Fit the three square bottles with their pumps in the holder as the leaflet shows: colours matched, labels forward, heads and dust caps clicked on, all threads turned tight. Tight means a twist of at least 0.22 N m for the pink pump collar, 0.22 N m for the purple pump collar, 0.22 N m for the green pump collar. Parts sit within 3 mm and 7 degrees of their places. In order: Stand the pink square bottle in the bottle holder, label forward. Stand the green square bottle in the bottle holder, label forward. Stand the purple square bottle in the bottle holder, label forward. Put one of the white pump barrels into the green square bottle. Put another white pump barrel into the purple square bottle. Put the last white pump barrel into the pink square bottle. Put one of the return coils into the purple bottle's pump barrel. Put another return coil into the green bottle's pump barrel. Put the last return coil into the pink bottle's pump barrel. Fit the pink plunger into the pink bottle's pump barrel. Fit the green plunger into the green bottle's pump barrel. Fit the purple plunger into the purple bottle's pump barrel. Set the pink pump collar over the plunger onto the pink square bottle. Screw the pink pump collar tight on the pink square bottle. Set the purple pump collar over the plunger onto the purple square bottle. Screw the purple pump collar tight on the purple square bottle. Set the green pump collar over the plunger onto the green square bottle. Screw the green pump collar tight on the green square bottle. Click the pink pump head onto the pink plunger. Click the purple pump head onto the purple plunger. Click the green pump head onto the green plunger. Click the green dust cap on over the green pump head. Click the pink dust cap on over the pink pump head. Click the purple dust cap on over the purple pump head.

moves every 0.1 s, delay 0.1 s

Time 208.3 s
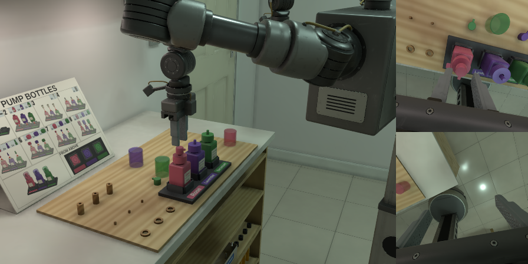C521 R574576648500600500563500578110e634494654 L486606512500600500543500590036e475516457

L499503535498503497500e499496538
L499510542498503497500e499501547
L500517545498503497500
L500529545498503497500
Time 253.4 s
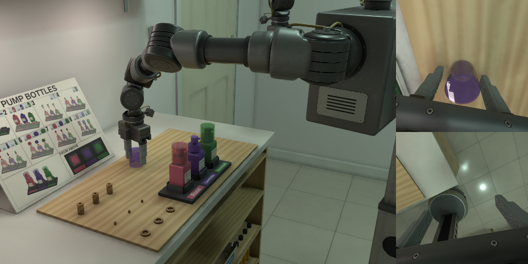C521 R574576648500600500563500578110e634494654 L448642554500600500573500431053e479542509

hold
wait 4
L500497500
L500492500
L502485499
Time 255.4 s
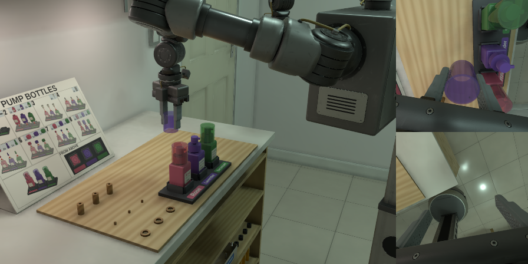C521 R574576648500600500563500578110e634494654 L482605538499600501573501431045e476513480

L535500481
L526501486
L517501491
L508501495
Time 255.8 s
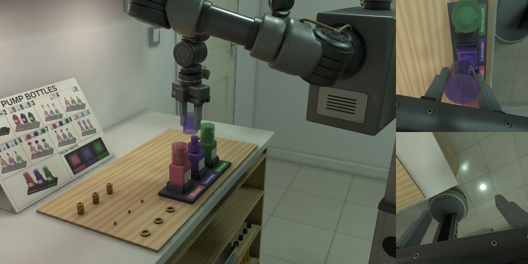C521 R574576648500600500563500578110e634494654 L495604531500600500573500431045e476513478

hold
hold
hold
L501504500
L501508500
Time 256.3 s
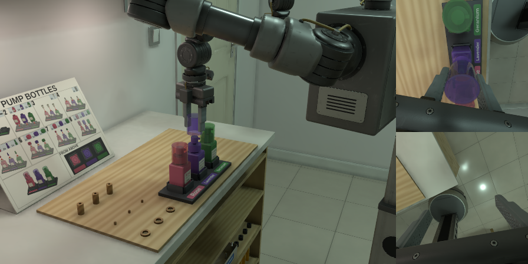C521 R574576648500600500563500578110e634494654 L496604531500600500573500431045e475513478

L501511500
L500513500
L500517500
L499521500
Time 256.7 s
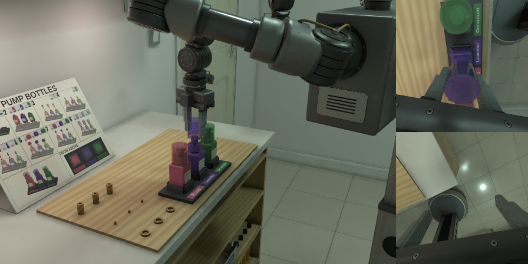C521 R574576648500600500563500578110e634494654 L496609531500600500573500431045e475517479

L499520500e498512505
L500516500e499508504
L500512500
L501510500
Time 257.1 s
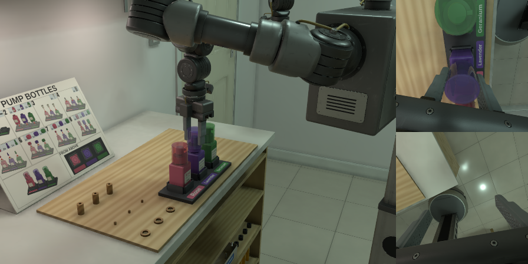C521 R574576648500600500563500578110e634494654 L496616531500600500573500431045e474521481

L500509500
L500509500
L500509500
L500510500
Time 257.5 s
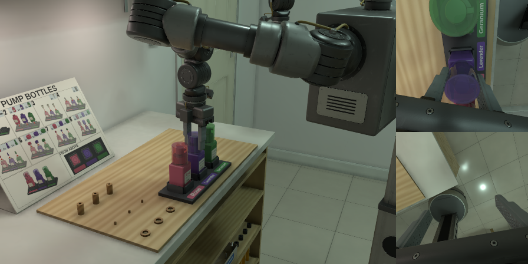C521 R575576648500600500563500578110e634494654 L496619531500600500573500431045e473523481

L500510500
hold
hold
L500505500
L500500500
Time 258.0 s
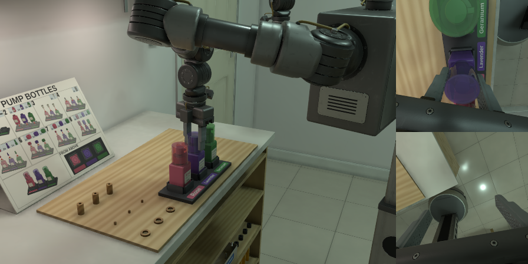C521 R575576648500600500563500578110e634494654 L496619531500600500573500431045e473523481

L500497500
L500494500
L500492500
L501492500
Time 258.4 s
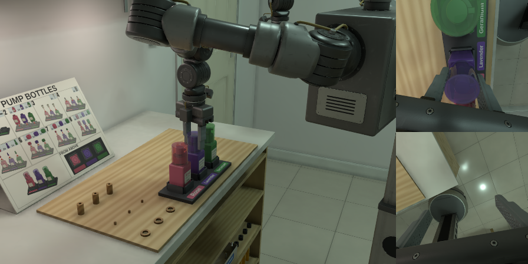C521 R574576648500600500563500578110e634494654 L496618531501600500573499431045e474522481

L501495500
hold
hold
hold
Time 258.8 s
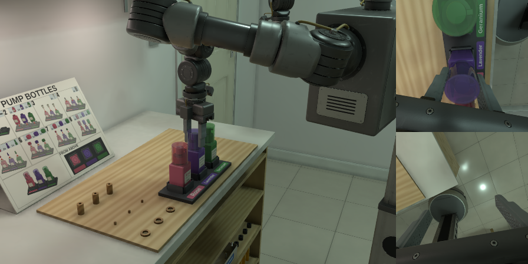C521 R574576648500600500563500578110e634494654 L496617531500600500573500431045e474521481

hold
L500503500
L500507500
L500507500
L500505500500500500515
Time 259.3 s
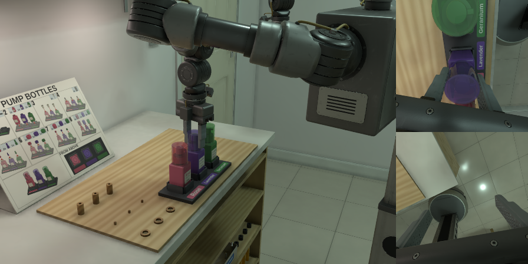C521 R574576648500600500563500578110e634494654 L496618531500600500573500431045e473523481

hold
hold
hold
hold
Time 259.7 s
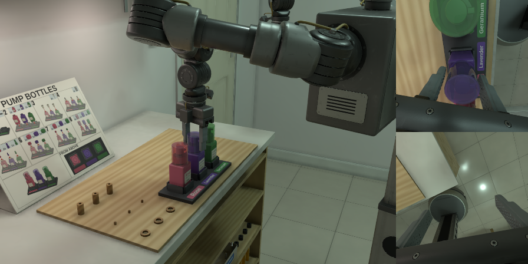C521 R574576648500600500563500578110e634494654 L496619531500600500573500431060e473523481

hold
L500493500
L501485500
L500470500
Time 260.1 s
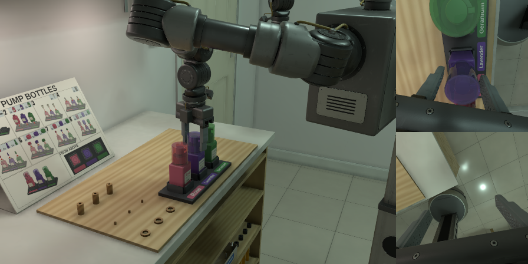C521 R574576648500600500563500578110e634494654 L496618531500600500573500431060e474521481

L498459499500500500540e506470490
L486452501500500500540e507466484
L473454502500500500540e509465483
L462465504500500500540e509471486
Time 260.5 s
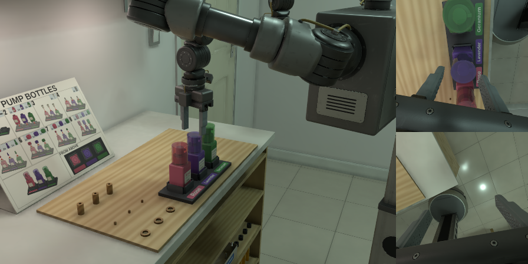C521 R574576648500600500563500578110e634494654 L493602531500600500573500431068e476510476

L458477504500500500534e507480492
L469490503
L482497502
L494500501
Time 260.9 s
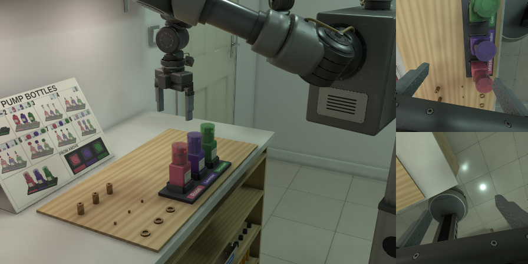C521 R574576648500600500563500578110e634494654 L480594532501600500573500431109e478505473

hold
hold
hold
hold
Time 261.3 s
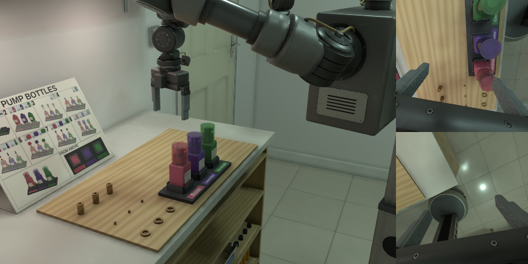C521 R574576648500600500563500578110e634494654 L479594532500600500573500431109e478505474

hold
hold
hold
hold
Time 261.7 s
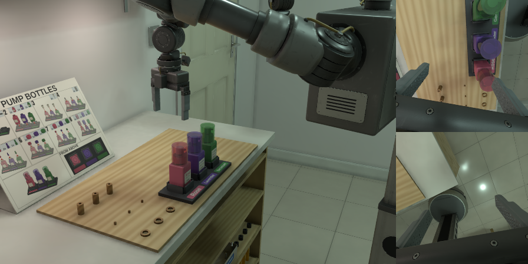C521 R574576648500600500563500578110e634494654 L479594532500600500573500431109e478505474

hold
hold
hold
hold
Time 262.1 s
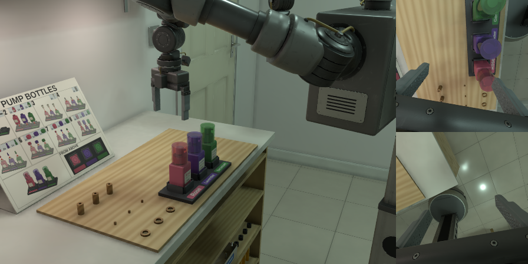C521 R574576648500600500563500578110e634494654 L479594532500600500573500431109e478505474

done
